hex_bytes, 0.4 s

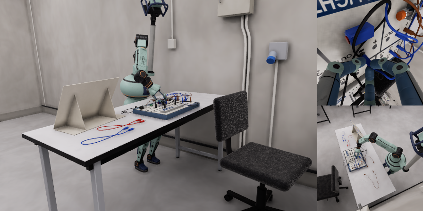R 37 350 1662, 69 72 12, 70 -70 13, 8, tips 0 -18 147, 9 4 143, -8 4 144. Base. Camera 1174, -1 23 97, 100 3 0

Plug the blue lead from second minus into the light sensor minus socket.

80179D854841805804FFF800800800800800800800800800800800800
